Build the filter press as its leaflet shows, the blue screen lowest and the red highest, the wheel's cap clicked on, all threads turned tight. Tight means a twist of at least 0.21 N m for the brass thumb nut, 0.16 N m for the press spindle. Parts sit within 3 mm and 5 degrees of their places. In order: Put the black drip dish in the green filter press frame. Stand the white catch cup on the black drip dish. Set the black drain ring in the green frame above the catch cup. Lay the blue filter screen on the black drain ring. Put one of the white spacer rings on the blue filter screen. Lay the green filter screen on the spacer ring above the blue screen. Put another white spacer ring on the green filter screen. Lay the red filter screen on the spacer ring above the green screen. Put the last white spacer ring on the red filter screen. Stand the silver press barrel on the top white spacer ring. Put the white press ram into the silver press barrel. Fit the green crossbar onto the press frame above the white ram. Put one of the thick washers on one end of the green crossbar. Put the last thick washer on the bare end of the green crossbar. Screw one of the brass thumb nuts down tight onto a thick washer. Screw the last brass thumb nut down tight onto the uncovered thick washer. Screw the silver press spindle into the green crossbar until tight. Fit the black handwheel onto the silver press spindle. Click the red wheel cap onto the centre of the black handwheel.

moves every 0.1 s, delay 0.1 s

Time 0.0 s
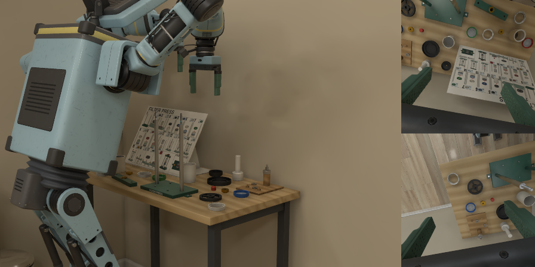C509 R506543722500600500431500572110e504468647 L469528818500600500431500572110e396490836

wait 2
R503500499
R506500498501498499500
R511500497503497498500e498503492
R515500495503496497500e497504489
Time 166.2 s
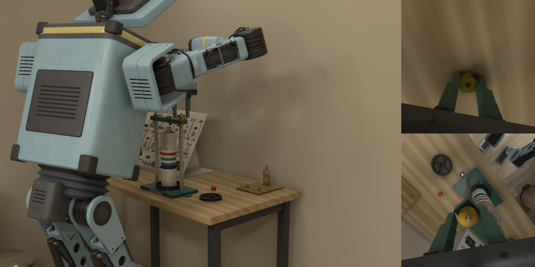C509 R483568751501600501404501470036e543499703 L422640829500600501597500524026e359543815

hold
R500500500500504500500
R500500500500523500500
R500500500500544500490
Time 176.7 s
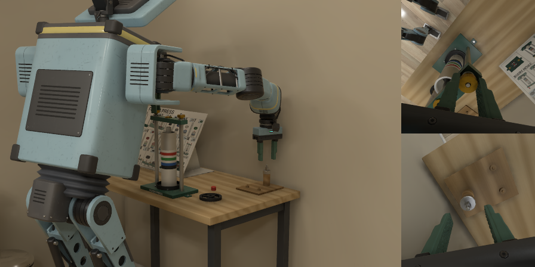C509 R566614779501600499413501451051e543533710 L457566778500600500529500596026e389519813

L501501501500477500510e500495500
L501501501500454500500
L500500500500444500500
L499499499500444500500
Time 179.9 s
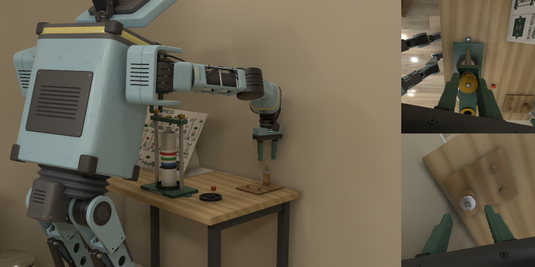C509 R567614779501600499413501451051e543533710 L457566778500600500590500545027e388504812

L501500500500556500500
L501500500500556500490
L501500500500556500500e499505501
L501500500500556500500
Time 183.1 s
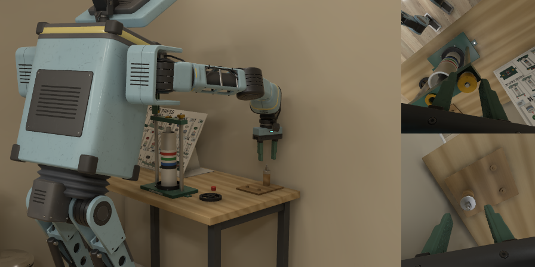C509 R567614779501600499413500451051e543533710 L457567778500600501497499600037e389519813

L500500499500444500500e499494500
L500500500500444500500
L500500500500445499500
L500501500500445499500
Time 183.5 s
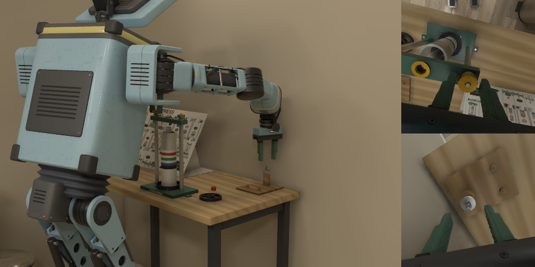C509 R567614779501600499413501451051e543533710 L457567778500600501424499565037e389517813

L500500500500444500500
L500500500499444500500e500493499
L500500499500445500500
L500499500500444500500
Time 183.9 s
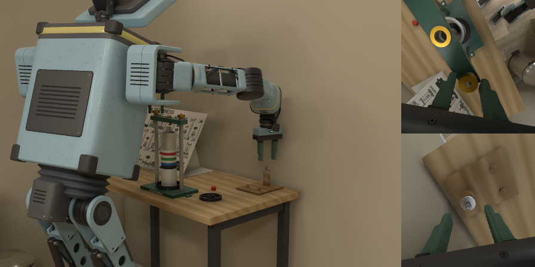C509 R567614779501600499413500451051e543533710 L457567778500600500401500488037e389515813

L500500500500444500500
L500500500500444499500
L500500499500445499500
L501500500500445500500
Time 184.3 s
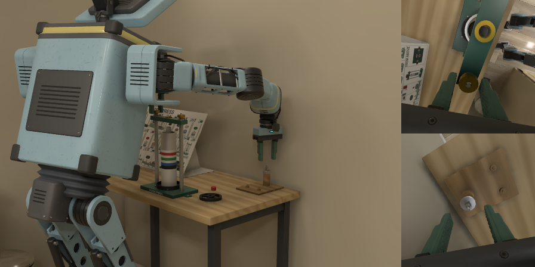C509 R567614779501600499413500451051e543533710 L457567778500600500442500419037e389513813

L501500500500444500500e500493499
L500500500500444500500
L500500500500445500500
L500500501500444500500
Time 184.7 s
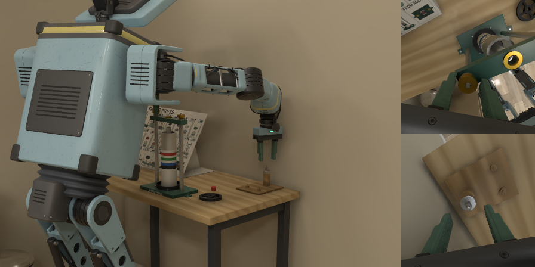C509 R567614779501600499413501451051e543533710 L457567778500600500520500402037e389511813

L500500500500444500500
L500500500500444500500e499491499
L500500500500445500500
L500499500500445500500
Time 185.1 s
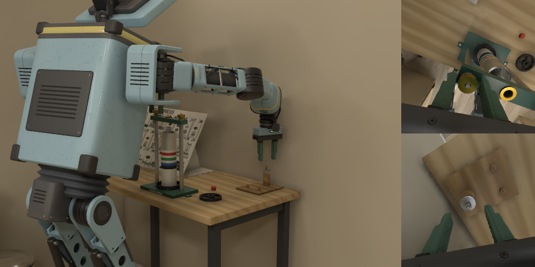C509 R567614779501600499413500451051e543533710 L457567778500600500586500449037e389509812

L500500500500444500500
L500500500500444500500
L500500500500444500500
L499500500500452500483e499491498
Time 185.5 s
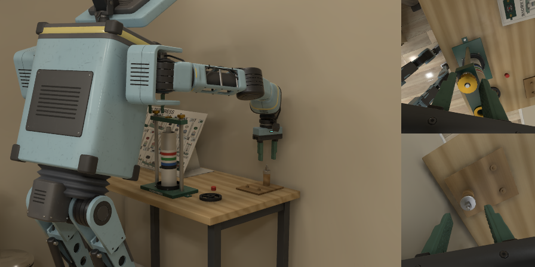C509 R567614779501600499413500451051e543533710 L457567778500600500596500529037e388506812

L500500500500491500500
L501500500500532500500
L501500500500552500500
L501500500500556500500
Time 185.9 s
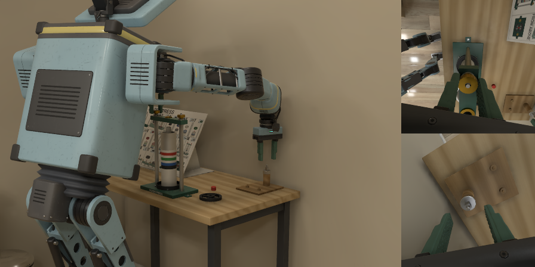C509 R567614779501600499413500451051e543533710 L457567778500600500589500545027e388505812

L501500500500556500490
L501500500500556500500e500505501
L501500500500556500500
L500500500500556500500
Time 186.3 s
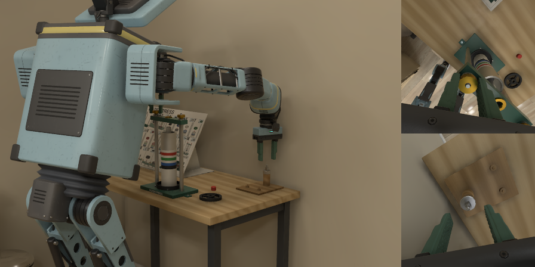C509 R567614779501600499413501451051e543533710 L457567778500600500593500464027e389508812

L500500500500555500500
L500500500500555500500
L500500500500556500500e500503501
L500500500500556500500
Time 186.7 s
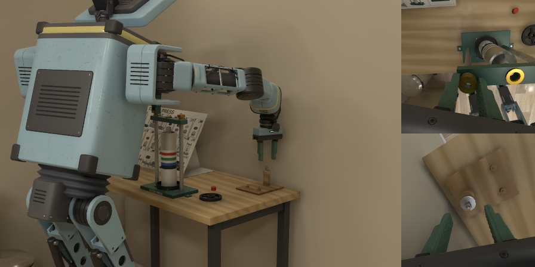C509 R567614779501600499413500451051e543533710 L457567778500600500537500407027e389511813

L500500500500556500500
L500500500500556500500
L500500500500556500500
L500500500500555500500
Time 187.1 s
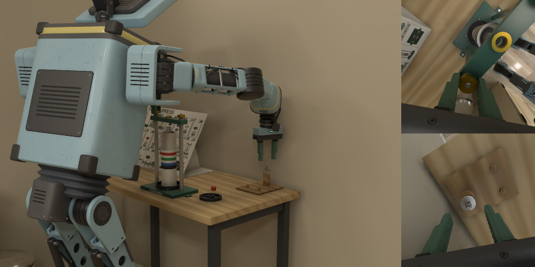C509 R567614779501600499413501451051e543533710 L457567778500600500456500410027e389513813

L500500501500555500500e500501500
L500500501500556500500
L500500501500556500500
L500500501501556500500
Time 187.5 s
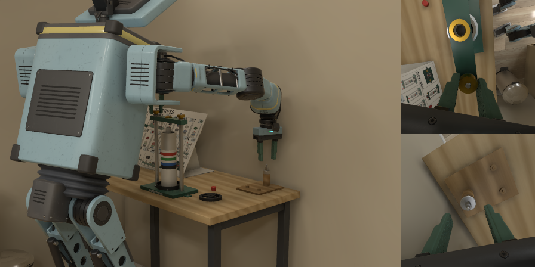C509 R567614779501600499413501451051e543533710 L457567778500600500404500471027e389515813

L500499501501556500500
L500500501500555500500
L500500501500555500500e500501500
L500500501500556500500
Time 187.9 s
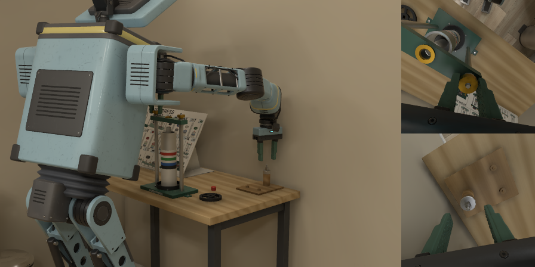C509 R567614779501600499413500451051e543533710 L457567778500600500414500551027e389517813

L500500501500556500500
L500500501500556500500
L501500501500556500500
L501500501501552500500
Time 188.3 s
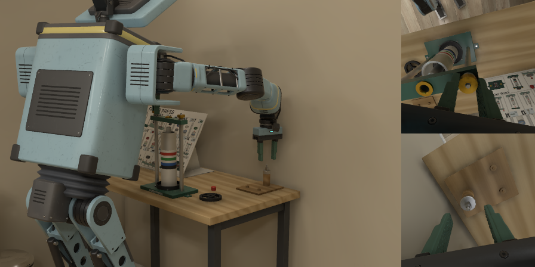C509 R567614779501600499413500451051e543533710 L457567778500600500480500598027e389519814

L501500501501533500500
hold
hold
L501499501500500500500
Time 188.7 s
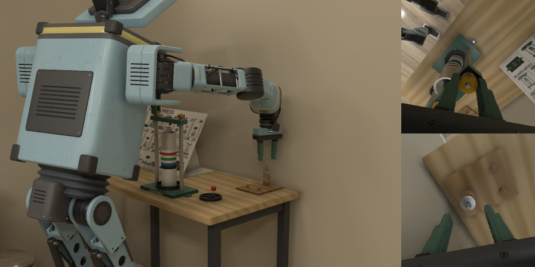C509 R567614779501600499413501451051e543533710 L457567778500600500529500596027e389520813

hold
hold
L501499501500476500510e499494500
L501500501500453500500
L500500500500444500500
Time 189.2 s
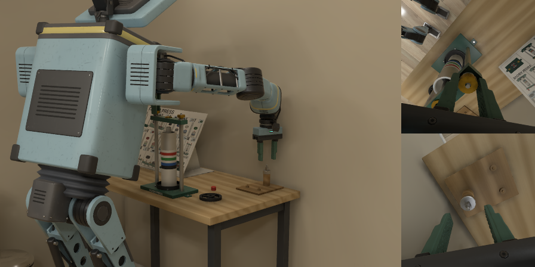C509 R567614779501600499413501451051e543533710 L457567778500600500517500598035e389519813

L499501499500444500500
L499500499500445500500
L500500499500445500500
L500499500500444499500e499494500
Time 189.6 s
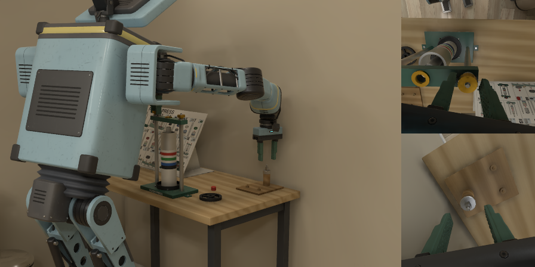C509 R567614779501600499413500451051e543533710 L457567778500600500439500579037e389518813

L500500500500444499500
L500500500500444500500
L500500499500444500500
L500500500500444500500
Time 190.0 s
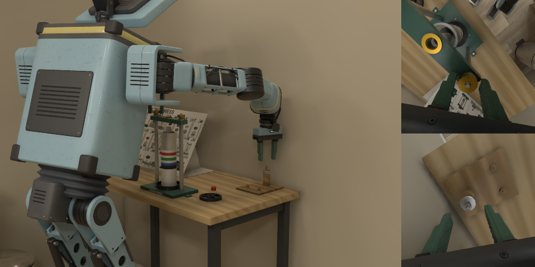C509 R567614779501600499413500451051e543533710 L457567778500600500400500509037e389516813

L500500500500445500500e499493499
L501500500500445500500
L501500500500444500500
L500501500500444500500
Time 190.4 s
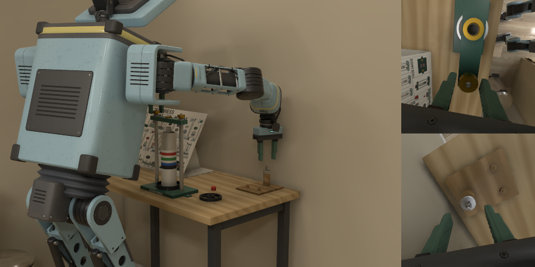C509 R567613779501600499413501451051e542532710 L457567778500600500426500433037e389514813

L500499500500445499500
L500499500500445499500e498493500
L500500500500444500500
L500500500500444500500
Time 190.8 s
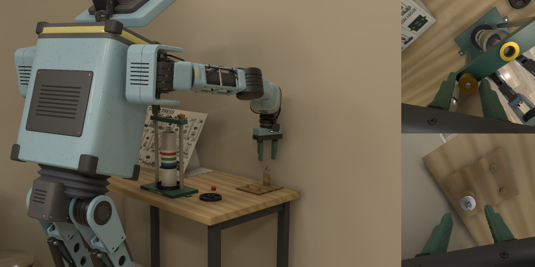C509 R567614779501600499413500451051e543533710 L457567778500600500500500400037e389512813

L500500500500444500500
L500500500500444500500
L500500500500445500500e499491499
L500500500500445500500
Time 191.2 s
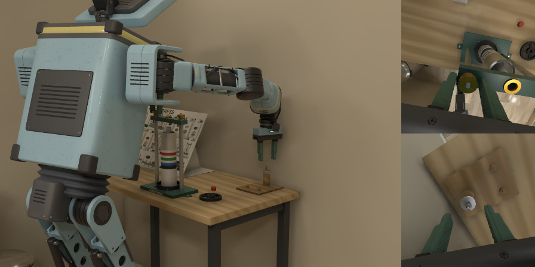C509 R567614779501600499413500451051e543533710 L457567778500600500574500433037e389510813

L500500500500444500500
L500500500500444500500
L500500501500445500500
L500500500500444500500
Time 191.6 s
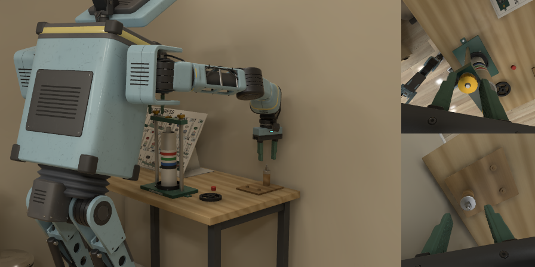C509 R567614779501600499413500451051e543533710 L457567778500600500600500509037e388507812

L500500500500452500483
L500500500500491500500e500496499
L500500500500532500500
L501500501500551500500
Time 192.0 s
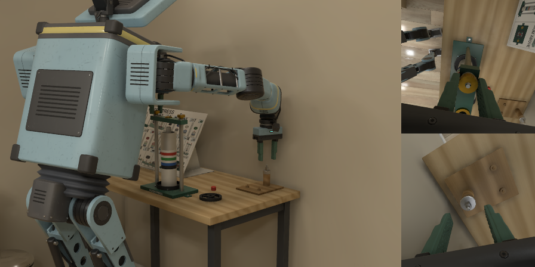C509 R567614779501600499413501451051e543533710 L457567778500600500581500559027e388505812

L501500500500555500500
L501500500500556500500
L501500500500556500490
L501500500500556500500e500504501
